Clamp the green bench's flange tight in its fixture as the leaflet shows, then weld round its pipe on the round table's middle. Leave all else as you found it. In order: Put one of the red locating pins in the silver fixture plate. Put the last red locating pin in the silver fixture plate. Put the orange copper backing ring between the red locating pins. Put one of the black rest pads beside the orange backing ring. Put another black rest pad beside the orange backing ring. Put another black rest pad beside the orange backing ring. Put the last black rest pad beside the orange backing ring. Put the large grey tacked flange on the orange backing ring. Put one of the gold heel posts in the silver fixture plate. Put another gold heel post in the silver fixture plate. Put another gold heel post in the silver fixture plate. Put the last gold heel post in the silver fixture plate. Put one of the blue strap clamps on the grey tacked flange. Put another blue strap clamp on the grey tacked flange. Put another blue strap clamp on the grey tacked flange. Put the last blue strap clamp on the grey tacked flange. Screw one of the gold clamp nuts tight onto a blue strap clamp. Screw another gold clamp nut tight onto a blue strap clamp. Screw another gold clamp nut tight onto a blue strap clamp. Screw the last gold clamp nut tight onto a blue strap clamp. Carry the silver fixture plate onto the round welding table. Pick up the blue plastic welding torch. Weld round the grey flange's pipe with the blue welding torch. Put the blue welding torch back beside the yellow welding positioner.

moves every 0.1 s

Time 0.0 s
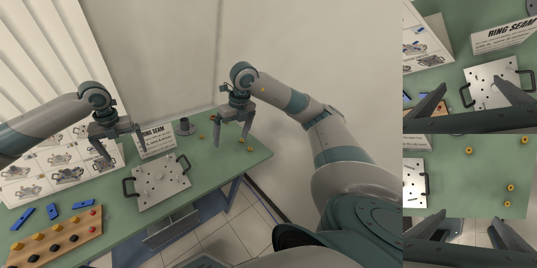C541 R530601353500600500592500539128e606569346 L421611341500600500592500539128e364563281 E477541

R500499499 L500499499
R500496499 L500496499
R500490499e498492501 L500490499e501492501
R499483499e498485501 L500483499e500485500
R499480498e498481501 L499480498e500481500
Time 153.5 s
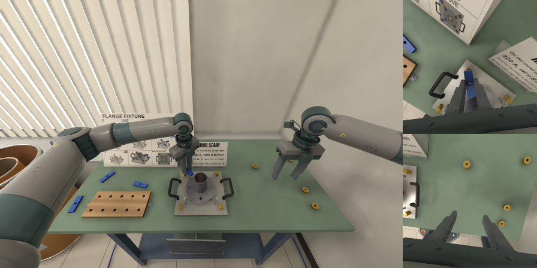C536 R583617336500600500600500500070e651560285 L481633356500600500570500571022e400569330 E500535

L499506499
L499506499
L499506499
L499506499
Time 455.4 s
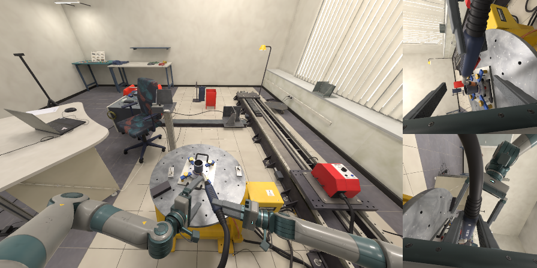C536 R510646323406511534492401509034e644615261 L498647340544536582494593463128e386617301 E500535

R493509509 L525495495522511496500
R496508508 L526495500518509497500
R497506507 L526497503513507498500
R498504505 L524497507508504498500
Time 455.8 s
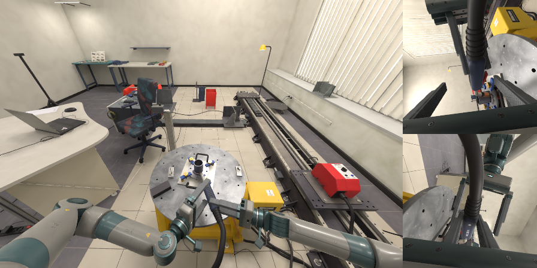C536 R508650326407512534491401509034e642617263 L507646339553517583494599484128e389622299 E500535

R499501502500501501500 L519498508504502499500
L512498506
hold
R499497499
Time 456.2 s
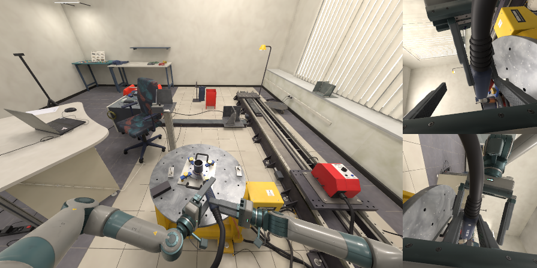C536 R508651327407512535490401509034e641618263 L512646342555513583495599488128e393623301 E500535

hold
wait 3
L499500500
hold
hold
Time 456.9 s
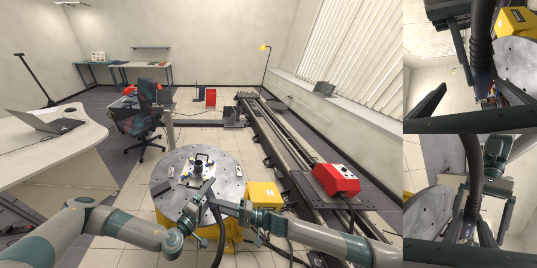C536 R508651327407512535490401509034e641618263 L512646342555513583495599487128e393623301 E500535

L500499499
Le501497503
hold
hold
L498493499
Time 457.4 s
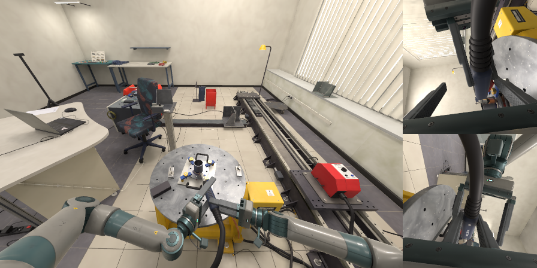C536 R508651327407512535490401509034e641618263 L512646342555513583495599487128e393623301 E500535

R500498500 L498488500
R503498500499499504500 L502488501500499502500
R508498501499498505500 L507492502499498504500
R512498502498498507500 L512497503499497505500
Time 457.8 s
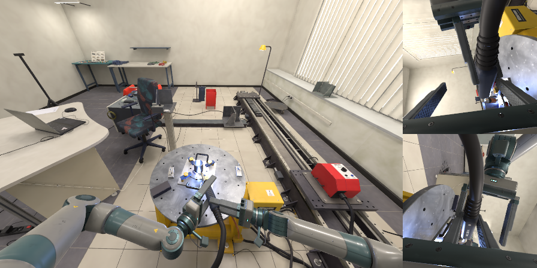C536 R509651327406510534492401508034e641618263 L513644342554515583493599487128e394622303 E500535

R514498503497498507500e504492504 L514499504499497505500
R514498503497498507500e504493505 L514500504499497505500
R513498503497498507500e503493506 L514499504499497505500
R513498504497497507500e502496503 L514500505498497505500
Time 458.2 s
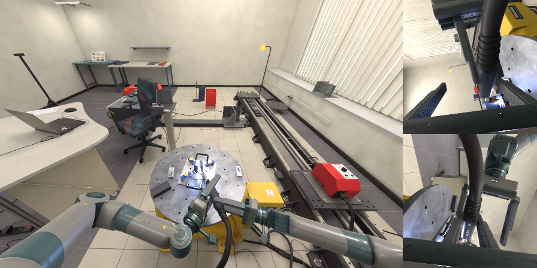C536 R514651329405505531498401510034e642615263 L517644344550519585488598485128e401623306 E500535

R513497504497497507500e501497503 L514499505498497505500
R513496504497497506500e501497503 L514499505498497505500
R512496504496497506500e501497503 L513500505498497505500
R512496505496498507500e500498504 L512500506497497505500
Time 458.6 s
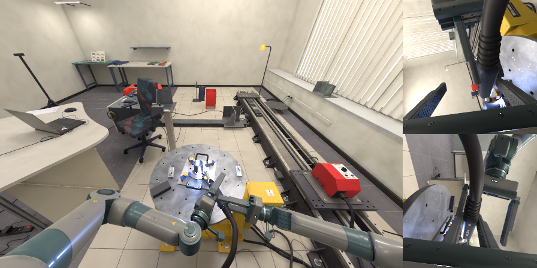C536 R518651330404500527503401512034e643613264 L521644346546524586482597482128e409623309 E500535

R512496506496497507500e499498505 L512499506497497505500
R512495506496498507500e499499505 L512499507497497505500
R512495507496497506500e499498506 L512499507497497505500
R511495507495498506500e499499505 L512499507497497504500
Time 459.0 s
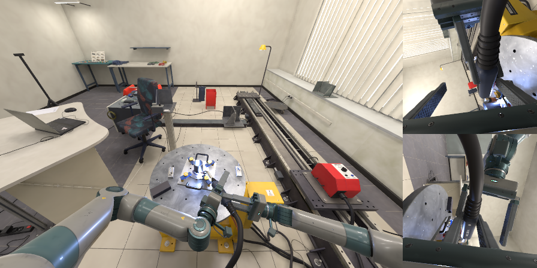C536 R523650332403495524509402516034e643612266 L525645348541530586477595478128e416623312 E500535

R511495507495497506500e498499506 L511498507497497504500
R511495507495497506500e497500506 L511498508496497504500
R511495507495497506500e497500507 L511498508496497504500
R510494508495498506500e497500507 L511498509496497504500
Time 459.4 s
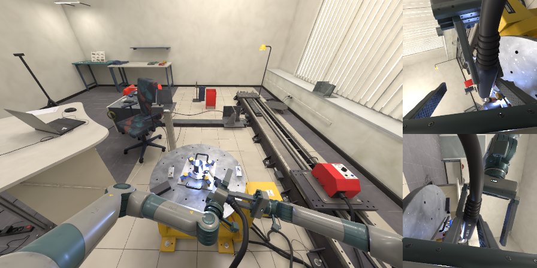C536 R527649335403491521513403520034e643612268 L529645351536535586473593474128e423621314 E500535

R510494508495498506500e497500508 L511498509496497504500
R510493509495497506500e496500508 L510498509496497504500
R510494509495497506500e496500509 L510497509496497504500
R509494509495497505500e495500509 L510497509496497504500
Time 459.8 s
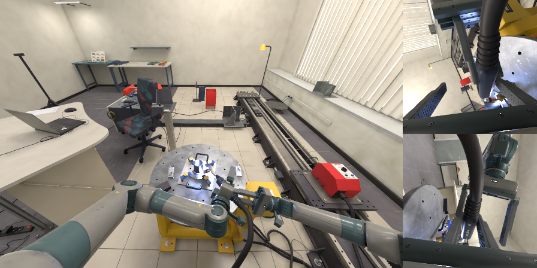C536 R530648338403487518517405525034e642611270 L533644354532540586470590469128e429620317 E500535

R509494509494497505500e496500508 L509497510496497504500
R509493510494497505500e495500508 L509498510495497503500
R509493510494497505500e495501509 L509497510495497503500
R509493510494497505500e495501509 L509497510495497503500
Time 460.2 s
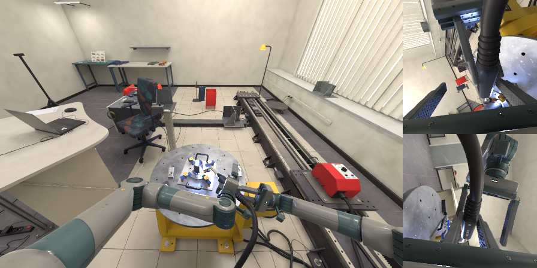C536 R534647341403484515520407530034e641611273 L536644358527546585467587463128e435618318 E500535

R508493511494498505500e495500509 L508497511495497503500
R508493511494498505500e494501510 L508497511495497503500
R508492511494498505500e494500510 L507497511495497503500
R508492511493497504500e494500510 L507497511495497503500
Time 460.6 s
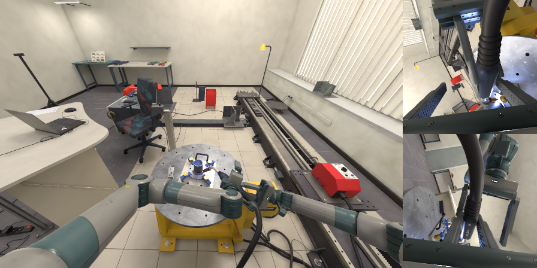C536 R537646345403480513523409535034e639610276 L538644362522552583465583457128e440615320 E500535

R507492511493497504500e494500510 L507497511495497502500
R507492512493497504500e493500511 L507497511495497502500
R507492512493497504500e493501511 L507496511495497502500
R506492513493497504500e492501512 L506496512495497502500
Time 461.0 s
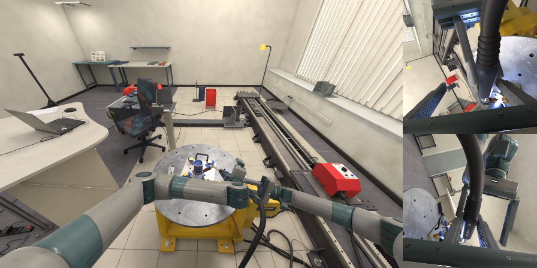C536 R540644348403478511524412542034e638610279 L541643366518557580464580451128e445613321 E500535

R506492513494497503500e492501512 L506496512495497502500
R506492513494497503500e492500512 L505497512494497501500
R506492513493498503500e492500511 L505497512494497501500
R505492513493498503500e491501512 L504496513494497501500
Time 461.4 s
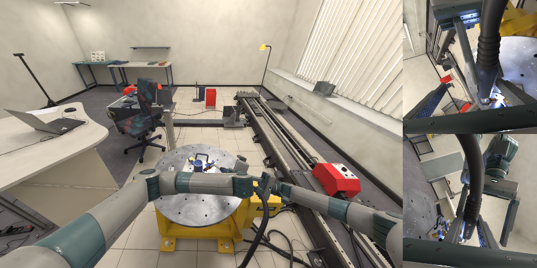C536 R542643353403477508524415548034e636609283 L543643370514562577465576445128e449610322 E500535

R505491513492498503500e492499512 L504496513495497501500
R505491513493497503500e491499513 L504496513495497501500
R505491514493497502500e491499513 L503496513494497501500
R504491514493497502500e490499514 L503496513494497501500
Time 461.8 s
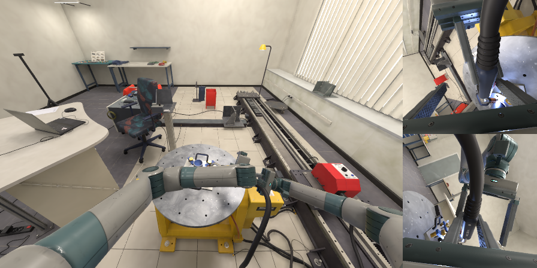C536 R545641357403475507524419554034e634609286 L544642374510567573465572439128e453608323 E500535

R503492514492497502500e490499513 L503496513494497501500
R503492514492497502500e489499514 L502496513495497501500
R503491514492497502500e489499514 L502495513495497500500
R503490514493497501500e489499514 L502495513494497500500
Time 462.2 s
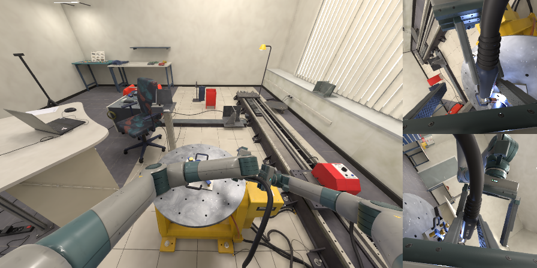C536 R546639362403475505523423560034e631608290 L545641379507572569467567434128e457605324 E500535

R502490515493498501500 L501495514494497500500
R501491515492498501500 L501495514494497500500
R501491515492498501500 L500495514494497499500
R501491515492497501500 L500495513494497499500
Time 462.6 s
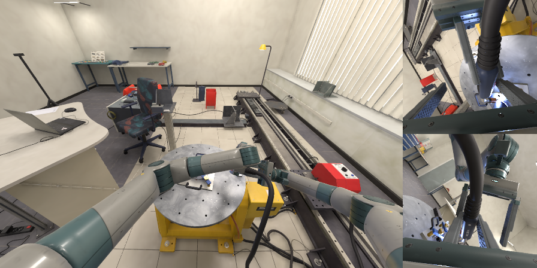C536 R547637367403475504521427565034e628607294 L546641384505576564469562428128e460602325 E500535

R500490515492497500500 L499496513494497499500
R500491515492497500500 L499496514495497499500
R499490516492497500500 L499495514495497499500
R499490515492497500500 L498495514495497499500
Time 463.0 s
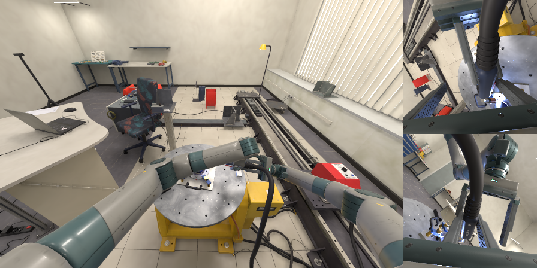C536 R548636372403476502518431571034e624606299 L546640388503580559472558423128e463599326 E500535

R498490514493498500500 L498495513495497499500
R498491510 L497500505496498499500
R498494505496499501500 L497504497
L497505492
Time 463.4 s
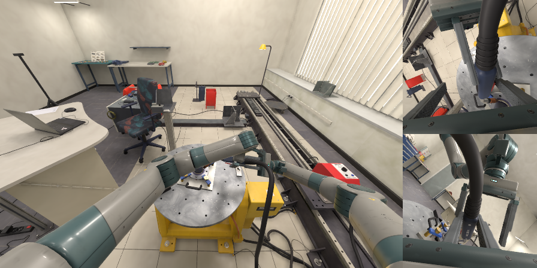C536 R548634376403477500515434574034e621605302 L546640391502583555474554420128e464597326 E500535

hold
hold
R499496499498501501500
hold
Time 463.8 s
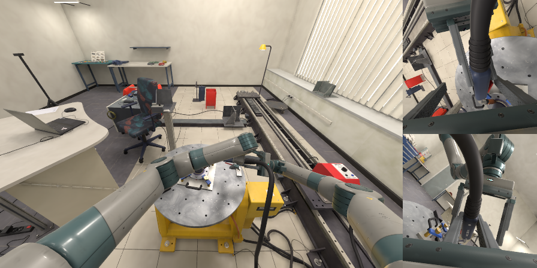C536 R548634376403477500515435574034e621605303 L545641390502583555475554420128e464598326 E500535

hold
L499498499
R498496499
hold
L499497499
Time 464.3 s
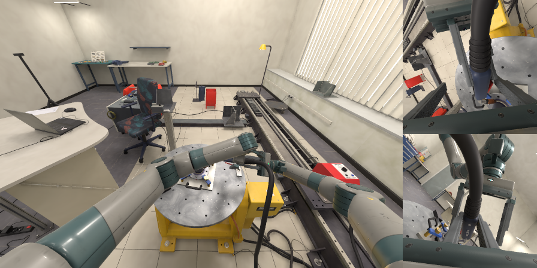C536 R548634376403477500515435574034e621605303 L545641390502583555475554420128e464598326 E500535

hold
hold
hold
hold
R502493499 L501491495500497499500
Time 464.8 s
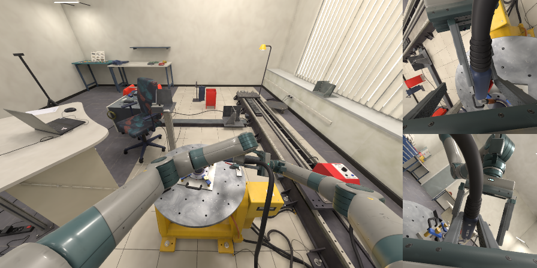C536 R548634376403477500515435574034e621605303 L545641390502583555475554420128e464598326 E500535

R505489500 L504481492499495498500
R511482502 L508467487498490497500
R516477502 L510457482498485496500
R518476500499501501500 L507456478498481495500e525476501
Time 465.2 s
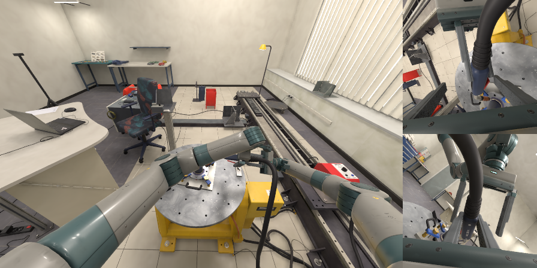C536 R552630377403477500515435574034e623603302 L548631386499584554486553417128e468595326 E500535

R519479496500502501500 L501462476498478494500e518473504
R517483490501503502500 L493473476498476493500e507473507
R514487485502503502500 L486482478498475492500e498475509
R512491480503504502500 L480491480497475492500e491478510
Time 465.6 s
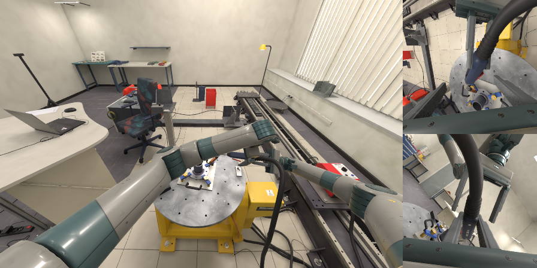C536 R557625374403476502518432571034e628600299 L546623379492586551512552415128e471587328 E500535

R510493478504504502500 L475496484497475492500e486481510
R509496476504504501500 L471500488496476492500e482481511
R507496475504504501500 L469502491495476492500e479483510
R505497474505504501500 L467503495494476492500e477479511
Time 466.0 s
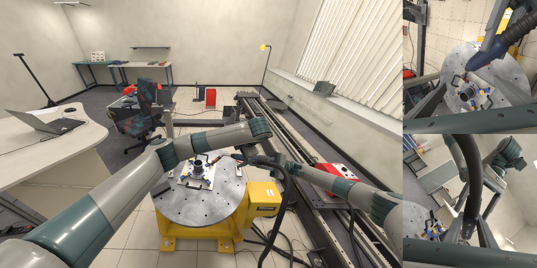C536 R560625367403476505521428566034e636599291 L538623376487588545539546420128e465581331 E500535

R503498473505504501500 L467504498494476492500e476480510
R502499472505503501500 L467505501493476492500e477477510
R501500472505503500500 L467505502493476492500e477478509
R499499472505503500500 L467505503493475492500e476477508
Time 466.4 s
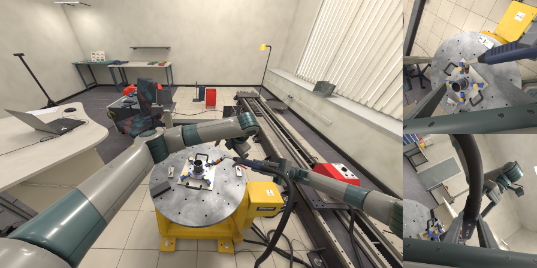C536 R562625359403476507523423559034e642598283 L528625376485592535563536431128e456574335 E500535

R498500471505504500500 L467505504493475493497e477482506
R496500470505504500500 L468506503494475493500e478485505
R495501470506504500500 L468506502494476493497e476493503
R494500470506504499500 L468507501495476492500e474501502
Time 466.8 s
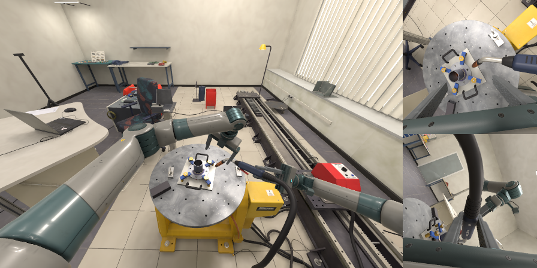C536 R561627350403477509524418552034e647597275 L518627378484596524582527449122e448569336 E500535

R493500470506504499500 L468508500495476492496e475508501
R491501470505504499500 L468511500495475493500
R490501470505504499500 L468512500495475493497
R489501470505504498500 L468515500495475493500
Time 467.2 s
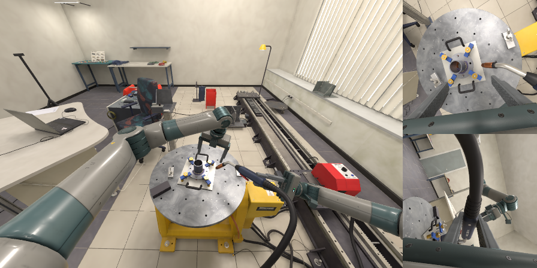C536 R558628341403479512524414544034e651595268 L508631378487598515595517472115e439572337 E500535

R489501471505503498500 L468517500496476493497
R488501472505503498500 L468521500496476493500
R487501473505503498500 L468525500496476493500
R487500475505503498500 L469530500495475492500
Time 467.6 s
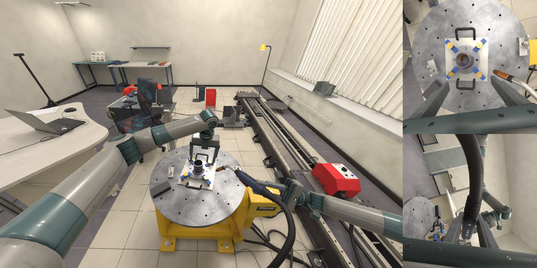C536 R555629333403482515522410537034e654593262 L498638379491599507600509498112e430579335 E500535

R487500477504503498500 L471535501495476493500
R489499481503502499500 L476540500496478493500
R491499485 L481542500497481494500e485527490
R495498491500501500500 L488537499498485496500e490522491
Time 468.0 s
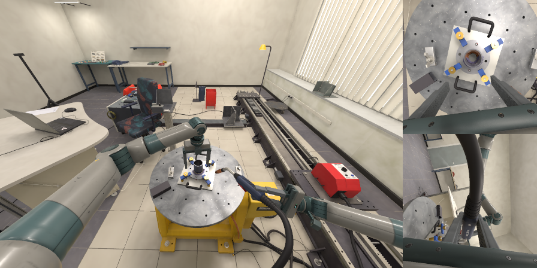C536 R552630327403484516521408532034e656592258 L491651379498600501598502522112e422588332 E500535

L493528499499490497500
R498497497 L497517499
L498507499500498499500
hold
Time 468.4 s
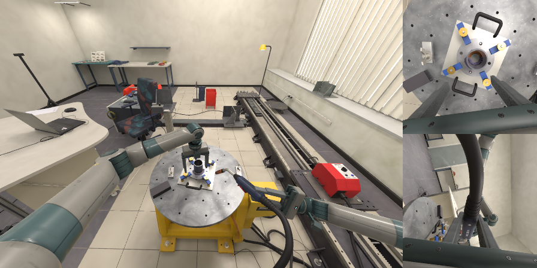C536 R552630326403485517520407532034e656591257 L490657379500600500596500528112e421592330 E500535

hold
hold
L499499499
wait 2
L499500499
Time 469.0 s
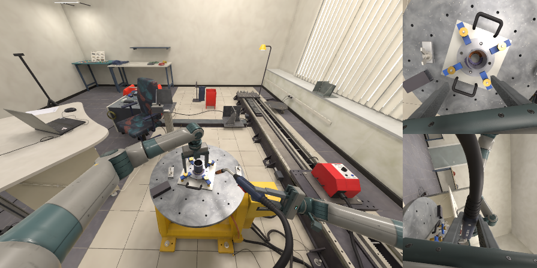C536 R552630326403485517520407532034e656591257 L490657379500600500596500528112e421592330 E500535

hold
hold
hold
hold
L499506498
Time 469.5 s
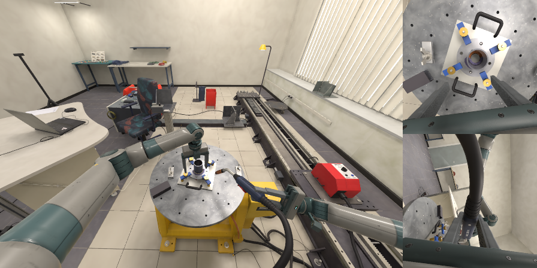C536 R552630326403485516520407532034e656591257 L490657379500600500596500528112e421593330 E500535

L499513498
L499524499
L500530499
L500533499
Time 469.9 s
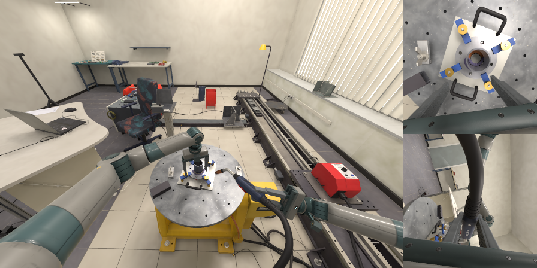C536 R552630326403485517520407532034e656591257 L490665379500600500596500528112e421596329 E500535

L499532499
L499526499
L499520499
L499512499501505500500
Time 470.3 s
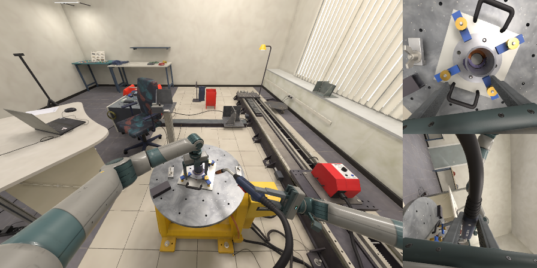C536 R552630326403485516520407532034e656591257 L490673379500600500596500528112e423600327 E500535

L499505499501510500500
L497501499500515500500
L495499500500518500500
L493499501500518500500e498493503
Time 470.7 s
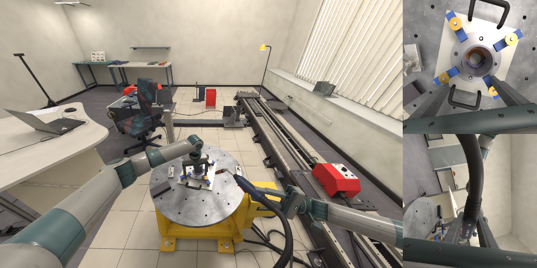C536 R552630326403485516520407532034e656591257 L489674379499600500599501516112e423601327 E500535

L491499502500522499497
L489499503500526499500
L487499504500530499500
L487499505501532499500
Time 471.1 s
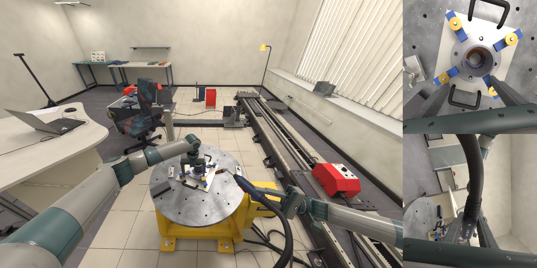C536 R552630326403485517520407532034e656591257 L486675381500600499600500497109e421599327 E500535

L486499506501534500500
L487499507501534500500
L488499508500535500500
L489498508500534500503
